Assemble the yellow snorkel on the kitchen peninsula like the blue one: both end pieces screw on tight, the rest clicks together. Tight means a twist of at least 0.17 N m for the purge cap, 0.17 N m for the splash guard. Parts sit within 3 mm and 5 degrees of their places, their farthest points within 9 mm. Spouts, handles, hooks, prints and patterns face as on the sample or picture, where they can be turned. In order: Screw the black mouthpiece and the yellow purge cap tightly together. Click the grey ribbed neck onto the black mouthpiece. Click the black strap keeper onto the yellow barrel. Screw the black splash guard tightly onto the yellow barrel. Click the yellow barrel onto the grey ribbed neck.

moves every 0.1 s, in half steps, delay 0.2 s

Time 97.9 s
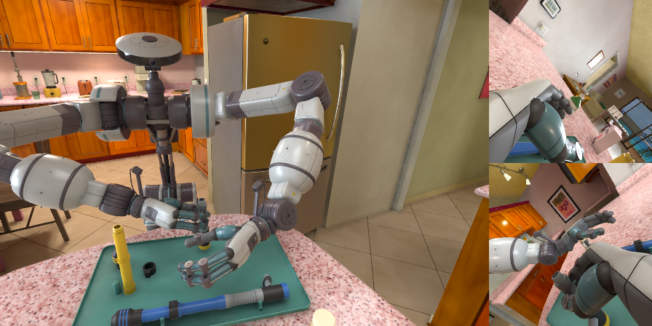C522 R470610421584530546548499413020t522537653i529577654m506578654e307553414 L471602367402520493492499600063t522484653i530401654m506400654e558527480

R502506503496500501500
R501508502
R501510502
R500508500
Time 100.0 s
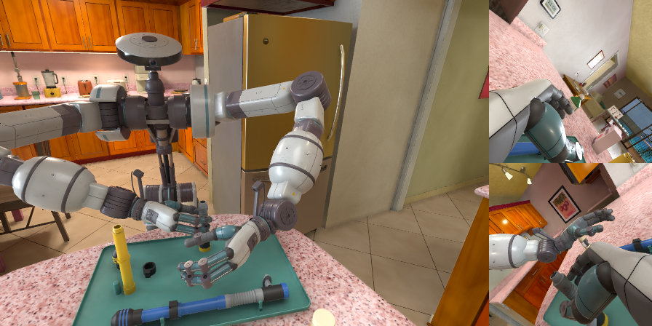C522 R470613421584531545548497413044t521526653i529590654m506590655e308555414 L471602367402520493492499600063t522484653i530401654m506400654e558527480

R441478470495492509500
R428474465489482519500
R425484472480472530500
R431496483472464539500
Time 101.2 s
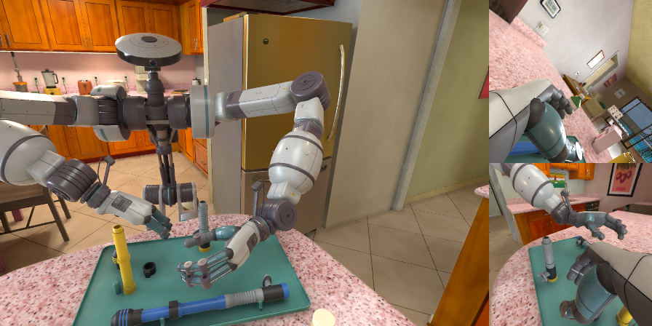C522 R438616410523588542590498456044t521526653i529591654m506591655e296531422 L470602367402520493493499600063t522484653i530401654m506400654e558527479

R494538456448458515500e542480485
R493548465453460511500e533488487
R497552482465472507500
R500546493480486503500
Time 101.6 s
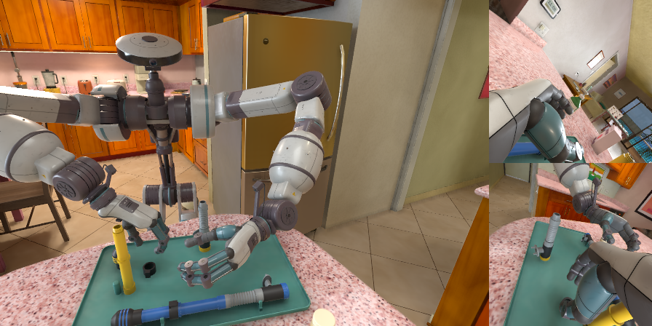C522 R435623400503599512599499485044t521526653i529591654m506591655e304526419 L471602367402520493493499600063t522484653i530401654m506400654e558527480

R500528500
hold
R498502501500500500500
R500500500
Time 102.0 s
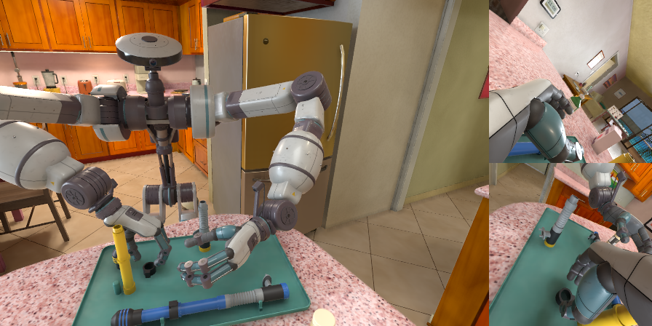C522 R435631397500600500600500495044t521526653i529591654m506591655e309527417 L471602367402520493492499600063t522484653i530401654m506400654e558527480

hold
R502502499
R502512499502498499500
R503522498
R500528497502498499500
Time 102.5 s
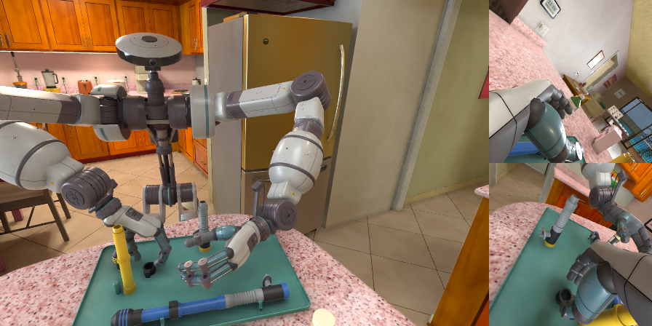C522 R435631397500600500600500495044t521526653i529591654m506591655e309527417 L471602367402520493492499600063t522484653i530401654m506400654e558527480

R502524496
R500524497e506510495
R500522500e509504495
hold
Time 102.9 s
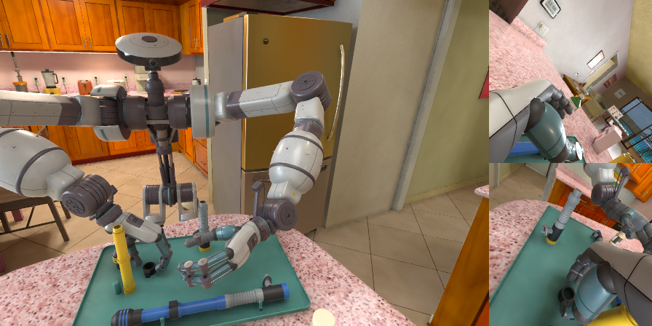C522 R435636397501600501600499496044t521526653i529591654m506591655e309531416 L471602367402520493492499600063t522484653i530401654m506400654e558527480

R501506502
hold
R500500500
Rt500501501m500498500
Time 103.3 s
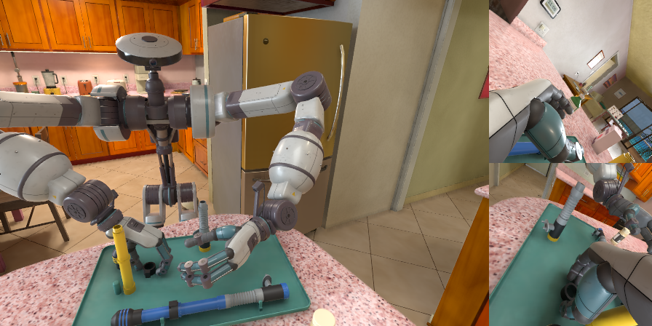C522 R435639397501600501600499496044t521526653i529591654m506591655e310532415 L471602367402520493492499600063t522484653i530401654m506400654e558527480

Rt500505501i501496501m500495500
Rm500495500
Rt500505500i500496500m500495500
Rt500506500i500494500m500495500
Ri500493500m500495500
Rt500505500m500495500
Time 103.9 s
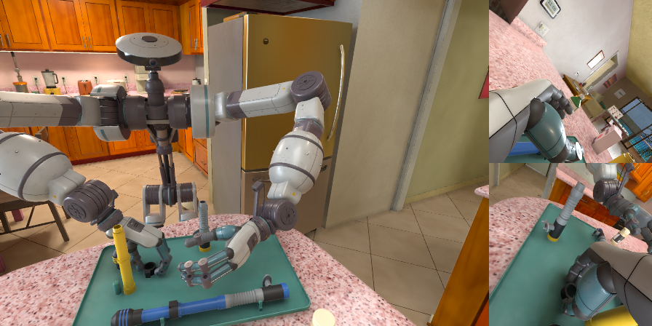C522 R435639397501600501600499496035t521530654i530587655m506585655e310532415 L471602367402520493492499600063t522484653i530401654m506400654e558527480

Rt500500499i500493500m500499500
Rt501514496i500492497m500496498
Rt503527492i499484495m500492497
Rt504533489i499482493m500491496
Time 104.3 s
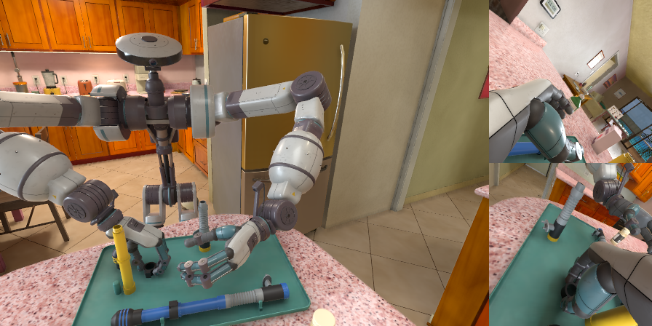C522 R435639397501600501600499496028t521533654i530581655m506582655e310532415 L471602367402520493492499600063t522484653i530401654m506400654e558527480

Rt503525492i499485495m500493497
Rm500492497
Ri500484495
Rt502524493
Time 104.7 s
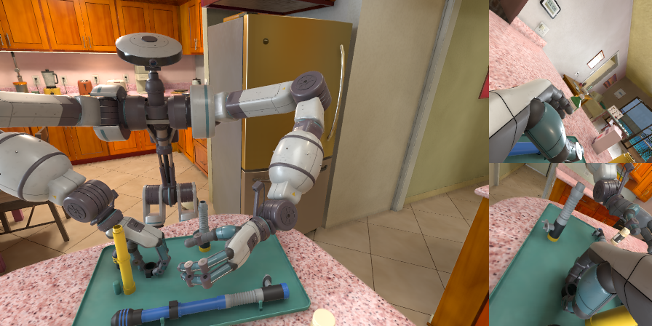C522 R435639397501600501600499496025t521536653i530581655m505581654e310532415 L471602367402520493492499600063t522484653i530401654m506400654e558527480

R500496500
R500476500
R500450500
R499420496500498500500e482468516
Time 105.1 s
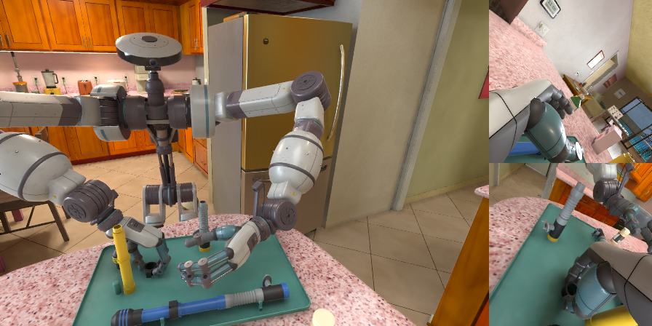C522 R435639397501600501600499496024t521536653i531581655m505581654e310532415 L471602367402520493492499600063t522484653i530401654m506400654e558527480

R495402494e477466520
R493390488500498500500t503526492i499483494m501491497e474466522
R492392486t504529490i499480493m501490496e476472521
R492390483501498502500t504532489i499478493m501489496e477472520
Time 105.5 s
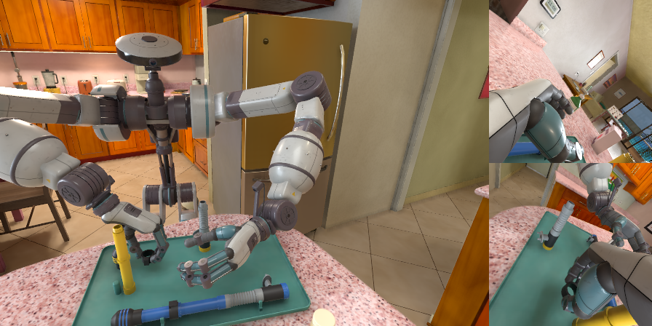C522 R435624396501600500600499497024t521536653i531581655m505581654e306526418 L471602367402520493493499600063t522484653i530401654m506400654e558527480

R493390485503496500500t504534488i499478492m501488496e486468518
R493392485
R492390483500498500500i498478492
R490392477500498500500e494472515
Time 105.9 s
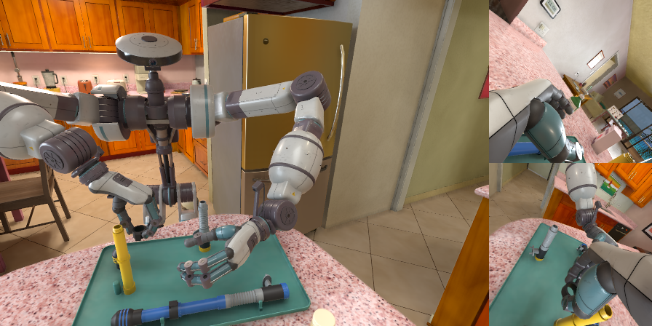C522 R433602393501600501600499499024t521536653i531580655m506581654e302520423 L471602367402520493493499600063t522484653i530401654m506400654e558527479

R486404473500496500500e499476511
R480452457e497498502
R476510446501498502500e498524491
R480548455501498502500e503532485
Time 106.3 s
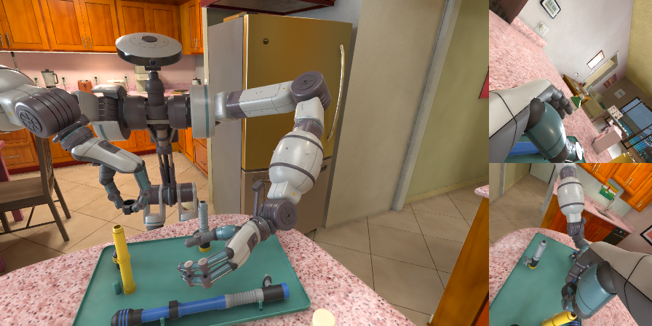C522 R431580389501600500600499501024t521536653i530580655m506581654e300515426 L471602367402520493493499600063t522484653i530401654m506400654e558527480

R490546475e500526490
R498532494e499512496
hold
hold
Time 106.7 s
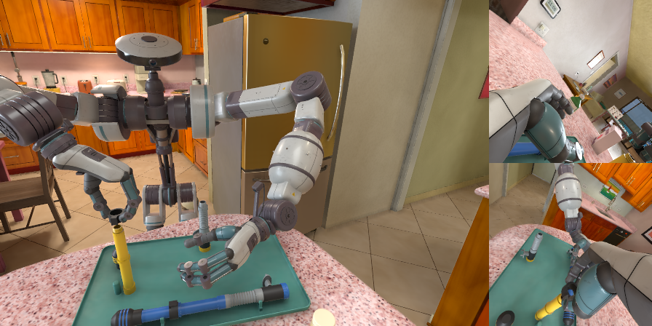C522 R427585380501600501600499503024t521536653i530580655m506581654e300520424 L471602367402520493492499600063t522484653i530401654m506400654e558527479

hold
hold
hold
R500502497 L500502497
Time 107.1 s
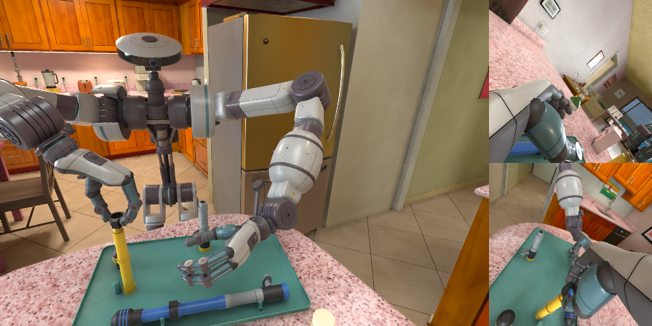C522 R428586381501600500600499502024t521536653i530580655m506581654e300520424 L471602368402520493492500600063t522484653i530401654m506400654e558527480

L500502497
R500500500
hold
hold
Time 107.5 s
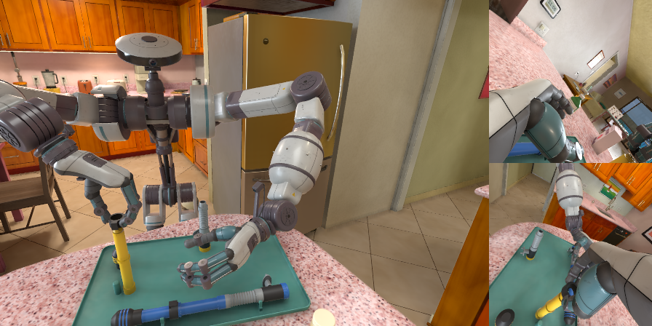C522 R428587380501600501600499502024t521536653i530580655m506581654e300520424 L471602367402520493493499600063t522484653i530401654m506400654e558527479

R499504498
R497506500
R496508501
R494506502
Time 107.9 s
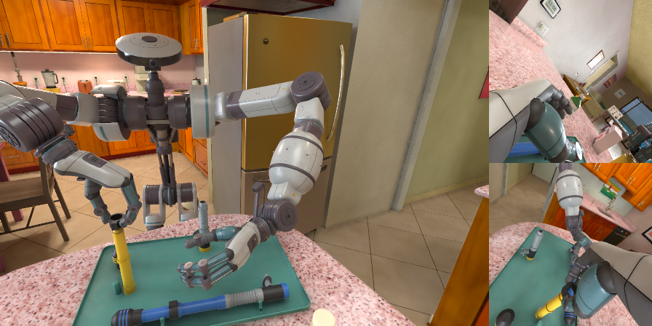C522 R427587380501600501600499502024t521536653i530580655m506581654e300520424 L471602367402520493492499600063t522484653i530401654m506400654e557527479

R497508502
R498510501
R500512500
R499512498
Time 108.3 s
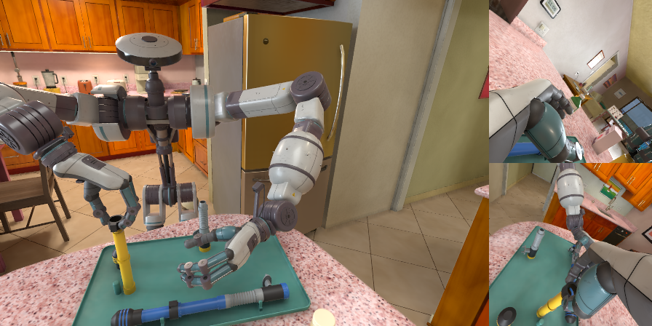C522 R427588381501600501600499502024t521536653i530580655m506581654e299521424 L471602367402520493492499600063t522484653i530401654m506400654e557527479

R500510500
R500510500
R500510500
R500512500
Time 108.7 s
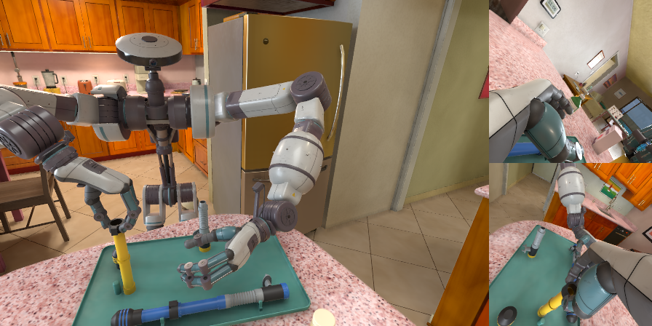C522 R427591380501600501600499503024t521536653i530580655m506581654e299522423 L471602367402520493492499600063t522484653i530401654m506400654e557527479

R500510500
R500510500
R500510500
R500512500e502500499
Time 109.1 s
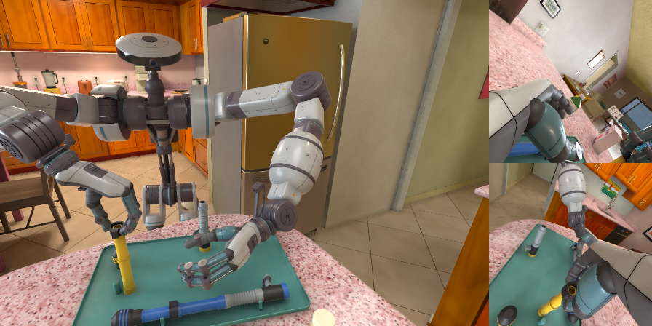C522 R427593380501600501600499502024t521536653i530580655m506581654e299523423 L471602367402520493492499600063t522484653i530401654m506400654e557527479

R500508500e500500500
hold
hold
hold
